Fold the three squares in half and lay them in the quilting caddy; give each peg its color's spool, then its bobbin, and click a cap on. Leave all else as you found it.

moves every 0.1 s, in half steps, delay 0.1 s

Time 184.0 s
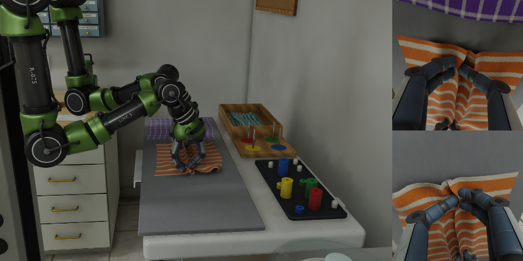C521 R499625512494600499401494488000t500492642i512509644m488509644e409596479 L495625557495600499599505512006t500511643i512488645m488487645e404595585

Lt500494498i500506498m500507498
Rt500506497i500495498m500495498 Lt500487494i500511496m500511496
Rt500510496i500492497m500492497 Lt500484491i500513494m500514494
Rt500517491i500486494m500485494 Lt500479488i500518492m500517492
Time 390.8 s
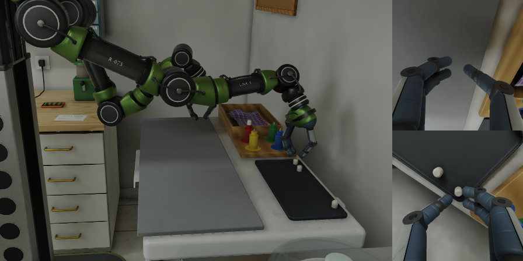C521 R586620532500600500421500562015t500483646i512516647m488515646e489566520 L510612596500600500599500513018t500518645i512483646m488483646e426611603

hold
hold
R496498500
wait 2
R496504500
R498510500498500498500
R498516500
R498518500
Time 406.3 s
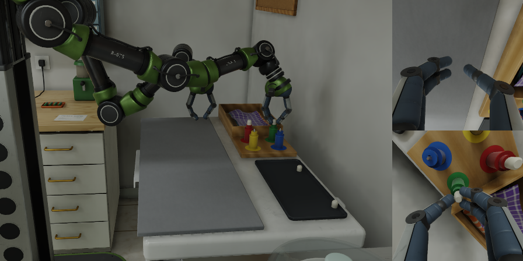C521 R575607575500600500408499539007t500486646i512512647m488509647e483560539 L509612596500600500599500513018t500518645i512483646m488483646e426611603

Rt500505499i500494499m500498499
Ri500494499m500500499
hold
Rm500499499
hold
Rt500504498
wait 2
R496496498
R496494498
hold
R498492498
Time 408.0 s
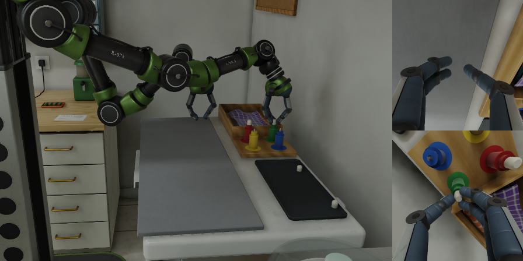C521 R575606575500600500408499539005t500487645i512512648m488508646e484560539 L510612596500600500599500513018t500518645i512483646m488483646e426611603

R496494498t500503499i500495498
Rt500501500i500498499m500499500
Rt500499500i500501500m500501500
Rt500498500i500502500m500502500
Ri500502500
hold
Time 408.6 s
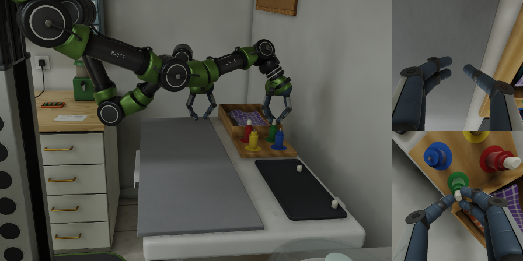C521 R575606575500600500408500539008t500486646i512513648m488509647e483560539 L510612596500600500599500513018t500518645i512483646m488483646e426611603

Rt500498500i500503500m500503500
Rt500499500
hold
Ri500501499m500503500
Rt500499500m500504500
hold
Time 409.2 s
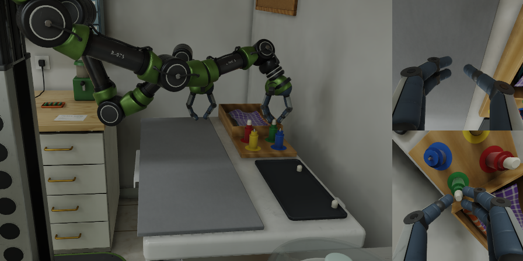C521 R575606574500600500408500539013t500484646i512516648m488513647e484560539 L510612596500600500599500513018t500518645i512483646m488483646e426611603

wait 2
R498496498
R498492498i500499500
R498486498
R496480498
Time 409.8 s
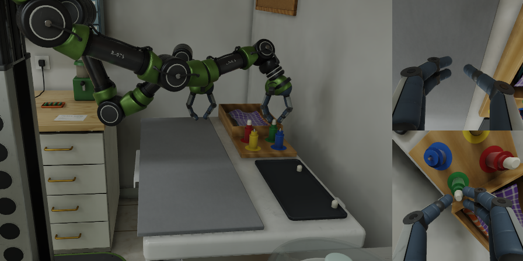C521 R575605574500600500408500539015t500483646i512516647m488516647e484560539 L510612596500600500599500513018t500518645i512483646m488483646e426611603

R496478498
R496478500
R498480500
hold
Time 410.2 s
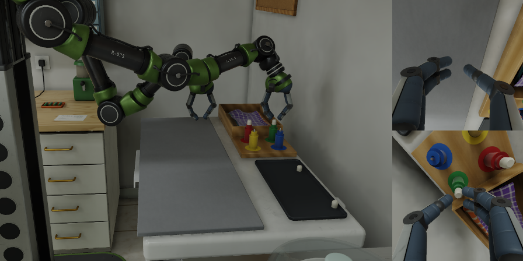C521 R575602574500600500408500539015t500483646i512515647m488516647e484559540 L510612596500600500599500513018t500518645i512483646m488483646e426611603

R496492498
hold
hold
hold
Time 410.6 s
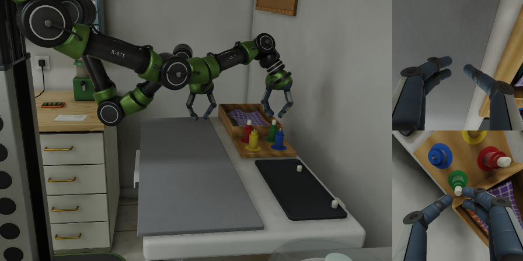C521 R575601575500600500408500539015t500483646i512515647m488516647e484559540 L510612596500600500599500513018t500518645i512483646m488483646e426611603

R501496486m500499500
R504494470
R507494450
R509494436
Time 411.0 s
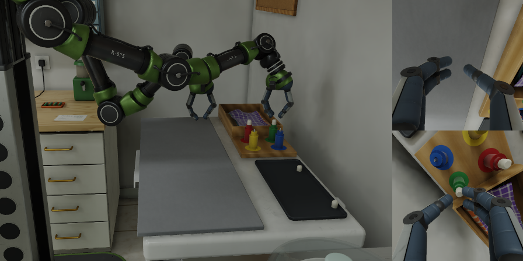C521 R575600573500600500408500539015t500483646i512515647m488515647e484560539 L509612597500600500599500513018t500518645i512483646m488483646e426611603

R512494423
R515498411
R517500401
R518504393m500501500
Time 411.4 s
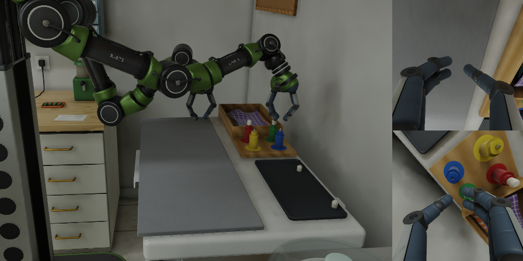C521 R578600561500600501408500539015t500483646i512515647m488515647e485564533 L510612596500600500599500513018t500518645i512483646m488483646e426611603

R520506389
R518512389
R518516391
R518524397
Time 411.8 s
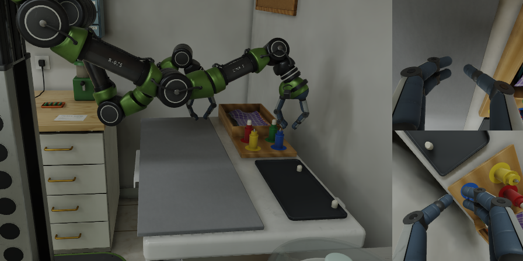C521 R581601543500600500408499539015t500483646i512515647m488515647e486568524 L510612596500600500599500513018t500518645i512483646m488483646e426611603

R515538407
R515552417
R512558433
R507558448
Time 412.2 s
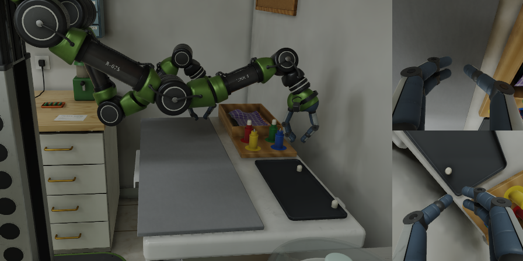C521 R585607527499600501408499539015t500483646i512515647m488516647e486571515 L510612596500600500599500513018t500518645i512483646m488483646e426611603

R504554468
R501546482
R498534492
R498522498
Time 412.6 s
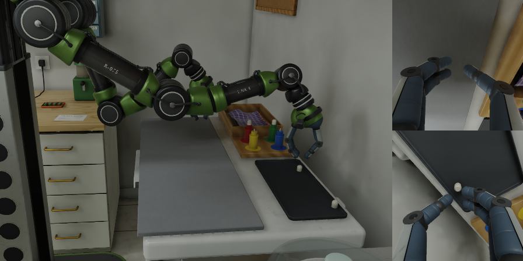C521 R586616520499600501408499539015t500483646i512515647m488516647e486574512 L510612596500600500599500513018t500518645i512483646m488483646e426611603

hold
R498504500
hold
hold
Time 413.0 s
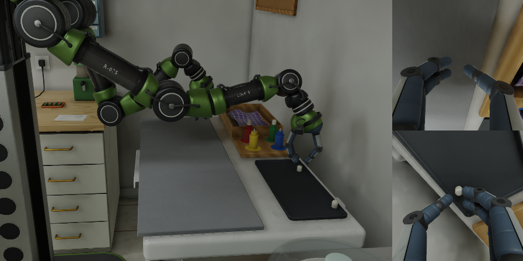C521 R586619520500600500408500539015t500483646i512515647m488516647e485574511 L510612596500600500599500513018t500518645i512483646m488483646e426611603

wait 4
R496498502
hold
hold
hold
R498502502
R498508502498498498500
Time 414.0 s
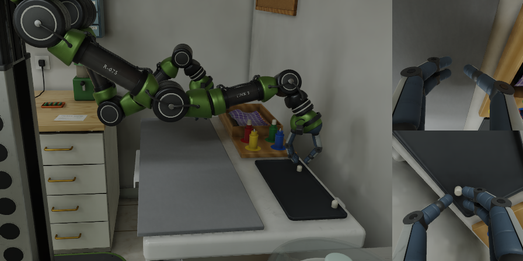C521 R586620520500600500408500539015t500483646i512515647m488516647e485574511 L510612596500600500599500513018t500518645i512483646m488483646e426611603

R498516502
R496520500
R498518500
R498516500
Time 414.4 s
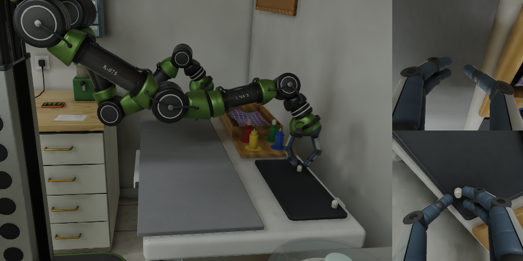C521 R586623520500600500408500538015t500483646i512515647m488516647e485575512 L510612596500600500599500513018t500518645i512483646m488483646e426611603

R498512500
R498508500
hold
hold
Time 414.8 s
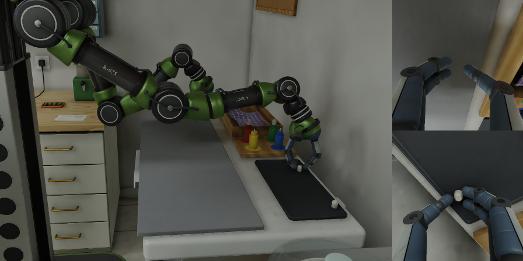C521 R586625520500600500408501538015t500483646i512515647m488516647e484575512 L510612596500600500599500513018t500518645i512483646m488483646e426611603

hold
Rt500505500i500495500m500496500
Ri500494500m500495500
R496498500t500505500i500494500m500495500
Rt500501500i500498499m500495500
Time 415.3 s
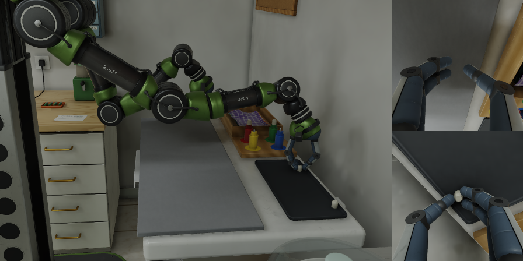C521 R586625520501600500408501538008t500487646i512512648m488512647e484575512 L510612596500600500599500513018t500518645i512483646m488483646e426611603

Rm500495500
Rm500495500
Rt500502499i500498499m500497500
Rt500506498i500496499m500498499
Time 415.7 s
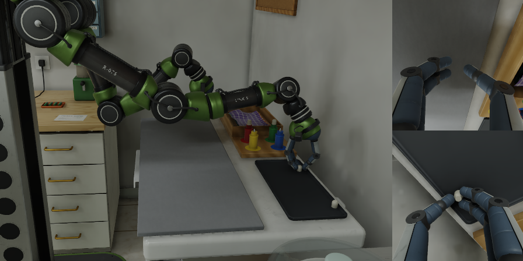C521 R586625520501600500408501538007t500486646i512512647m488508647e484576512 L510612596500600500599500513018t500518645i512483646m488483646e426611603

Ri500495499
hold
Rt500504499
R498498500i500495498m500498499
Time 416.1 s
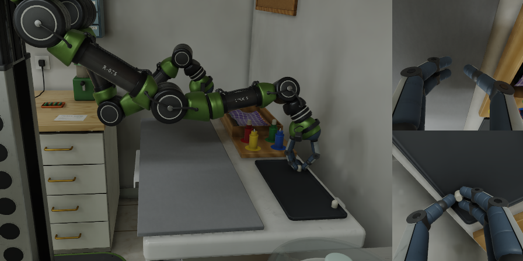C521 R586625520500600500408501538005t500488646i512512647m488508647e484576512 L510612596500600500599500513018t500518645i512483646m488483646e426611603

hold
hold
R498484500
R498468500
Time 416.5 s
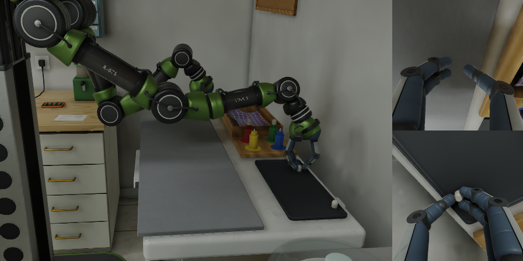C521 R586625520500600500408501538005t500488646i512512647m488508647e484576512 L510612596500600500599500513018t500518645i512483646m488483646e426611603

R498448504
R496434508t500504498
R493424522500500502500
R488420535i500495498
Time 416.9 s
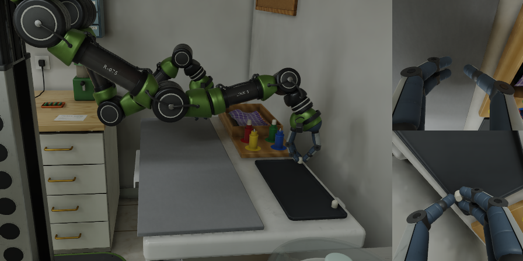C521 R586617521501600500408501538005t500488646i512512647m488508647e485575512 L510612596500600500599500513018t500518645i512483646m488483646e426611603

R485420557
R480424573
R477432587500500502500
R475444593t500505499
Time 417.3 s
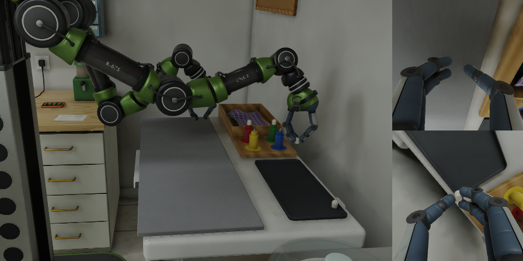C521 R584604530500600500408500539005t500488645i512512647m488508647e486571516 L510612596500600500599500513018t500518645i512483646m488483646e426611603

R475460595
R475476595
R477494587500500502500
R480504579
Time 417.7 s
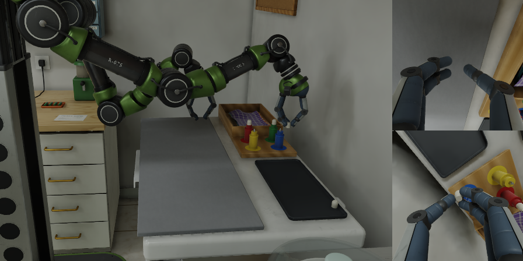C521 R580598546499600499408499539005t500488646i512512647m488508647e486568524 L510612596500600500599500513018t500518645i512483646m488483646e426611603

R483514561
R486520545
R493518526500502500500
R495514512
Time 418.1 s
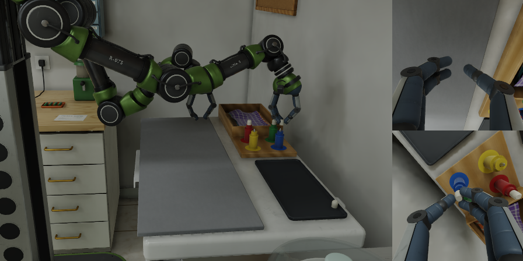C521 R577601557498600499408499539005t500488646i512512647m488508647e485566531 L510612596500600500599500513018t500518645i512483646m488483646e426611603

R498510502
hold
hold
R496500498
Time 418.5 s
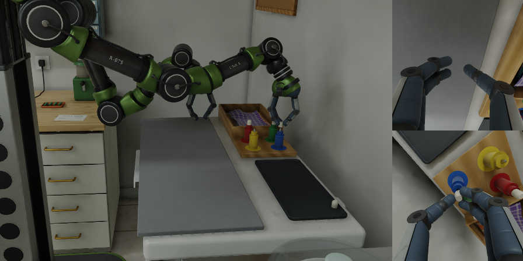C521 R577602557498600499408499539005t500488646i512512647m488508647e485566531 L510612596500600500599500513018t500518645i512483646m488483646e426611603

hold
hold
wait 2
R498500498498500498500
R498502498498500496500
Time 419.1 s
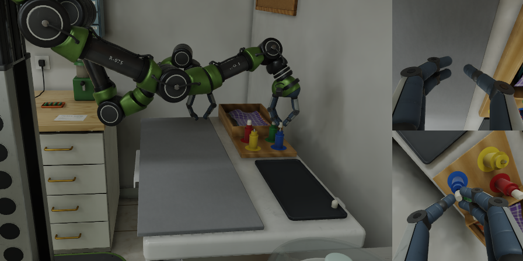C521 R577603557498600499408499539005t500488646i512512647m488508647e484566531 L510612596500600500599500513018t500518645i512483646m488483646e426611603

R498504498
R498504498
R498506498
R498506498
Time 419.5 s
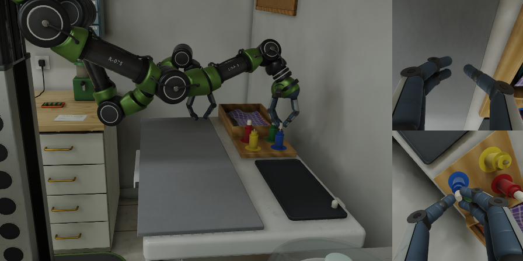C521 R577603557500600498408500539005t500488646i512512647m488508647e484567531 L510612596500600500599500513018t500518645i512483646m488483646e426611603

R498508498
R498508500
R496510500
hold
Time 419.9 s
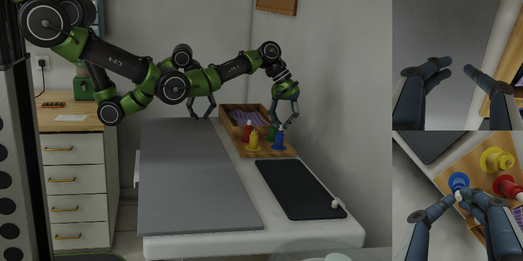C521 R577605557500600498408500539005t500488646i512512647m488508647e484568531 L510612596500600500599500513018t500518645i512483646m488483646e426611603

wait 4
R498500498
hold
hold
Rt500502499i500497499m500499499
Rt500499500i500499500m500499500
Rt500498500i500501500m500502500
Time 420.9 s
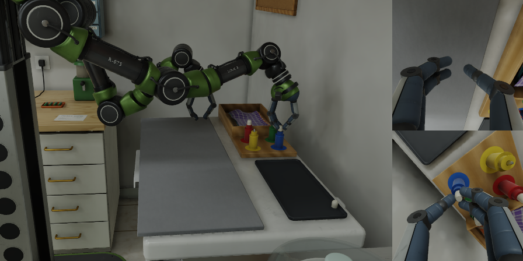C521 R577606557500600498408500539005t500488646i512512647m488508647e483568531 L509612596500600500599500513018t500518645i512483646m488483646e426611603

R498500498t500497500i500503500m500503500
hold
Rm500503500
hold
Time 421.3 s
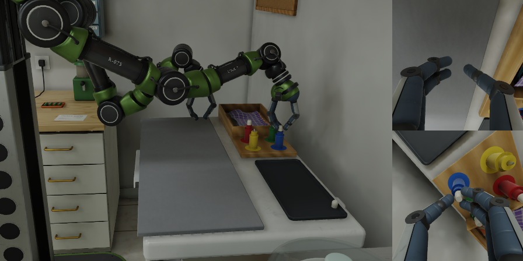C521 R577606557500600498408500539010t500485646i512514647m488510646e483568531 L510612596500600500599500513018t500518645i512483646m488483646e426611603

Ri500499500
Rt500498500i500501500m500502500
R498496500t500499500m500503500
R498494500i500500499
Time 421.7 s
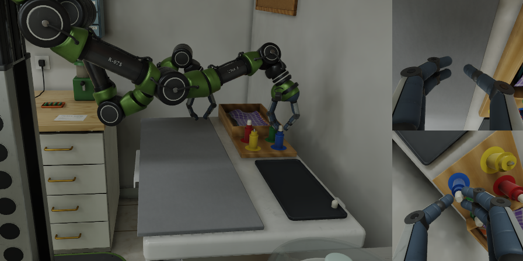C521 R577606557500600498408500539012t500485646i512515647m488512646e483568531 L510612596500600500599500513018t500518645i512483646m488483646e426611603

R496488500
R494484500
R494482500502498500500
R494482500t500503499m500499500
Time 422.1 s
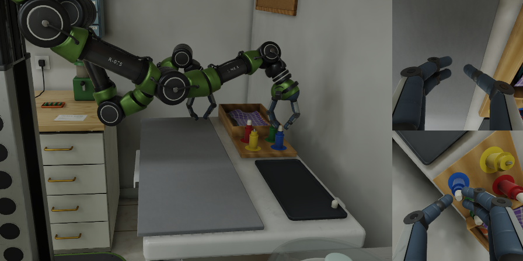C521 R577605557500600498408500539014t500484646i512514646m488514646e483568531 L510612596500600500599500513018t500518645i512483646m488483646e426611603

R494486500t500506498i500497499m500497499
R494488500502500498500t500506499i500496500m500495500
R494492500
Rt500503501i500497501m500496501
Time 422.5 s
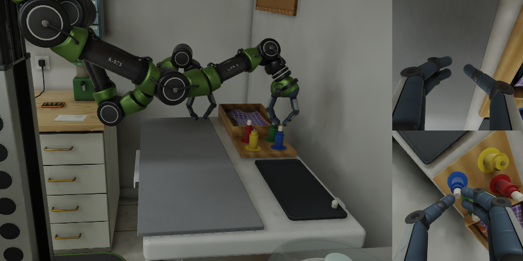C521 R577602557500600499408500539007t500488645i512513646m488512646e483568531 L510612596500600500599500513018t500518645i512483646m488483646e426611603

Rt500503500i500496500m500495500
Rt500504500i500495500m500495500
Rt500504500i500495500m500495500
Rt500501500i500498500m500499500
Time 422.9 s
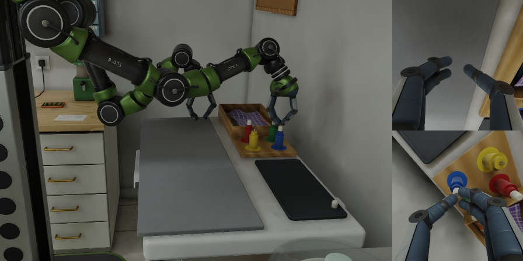C521 R576602557500600500408500539000t500492645i512509646m488507647e483569531 L510612596500600500599500513018t500518645i512483646m488483646e426611603

Rt500503499i500498499m500497499
Rt500506497i500495498m500494497
Rt500508496i500494497m500493497
R496500500t500507497
R496502500t500501500i500499500m500498500
R496504500
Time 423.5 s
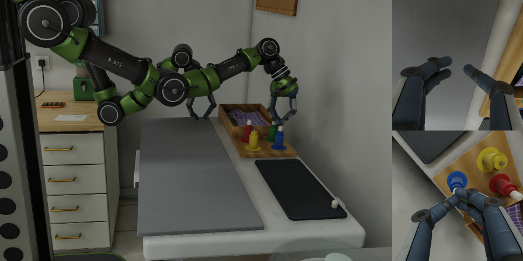C521 R576602557500600500408500539000t500496644i512504645m488504646e483569531 L510612596500600500599500513018t500518645i512483646m488483646e426611603

R496504498
R498506498m500498499
R498510498
R498514498t500504498i500497498m500496498
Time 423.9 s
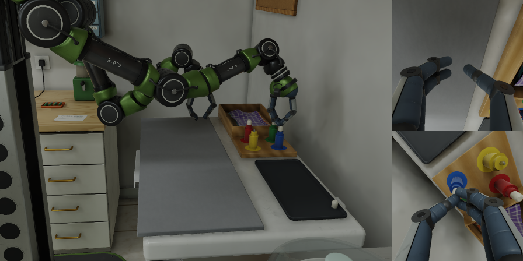C521 R576603557501600500408501539000t500496644i512505646m488504647e483569530 L509611596500600500599500513018t500518645i512483646m488483646e426610603

R496516500t500507497i500495497m500494497
R496520500
R496522500i500495498
R494524500
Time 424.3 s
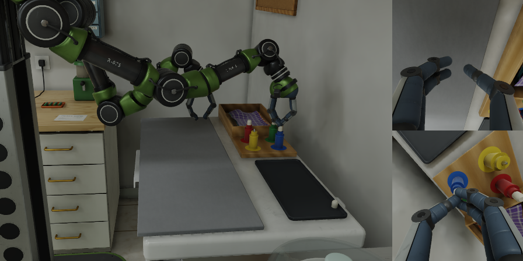C521 R577603557502600500408501539000t500497643i512504645m488504646e483569530 L509612596500600500599500513018t500518645i512483646m488483646e426610603

R494526500
R494528500
hold
Rt500504499
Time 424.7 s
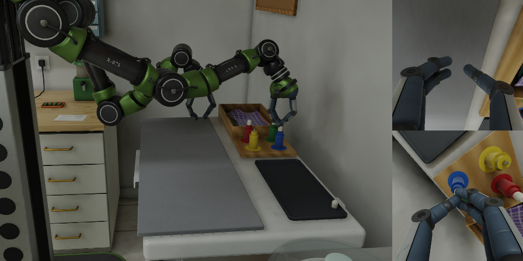C521 R577603557502600500408502539000t500498643i512504645m488504646e483569530 L509611596500600500599500513018t500518645i512483646m488483646e426610603

hold
hold
R492530500
R492532500
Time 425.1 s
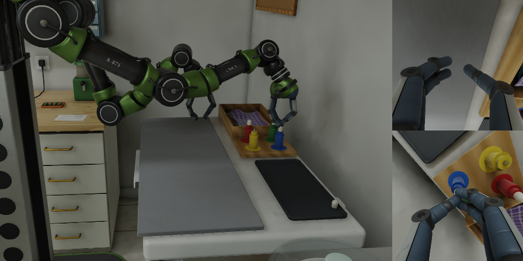C521 R577603557502600500408502539000t500498643i512504645m488504646e483569530 L509612596500600500599500513018t500518645i512483646m488483646e426610603

R492534500
R492536500
R492538500
R492540500
hold
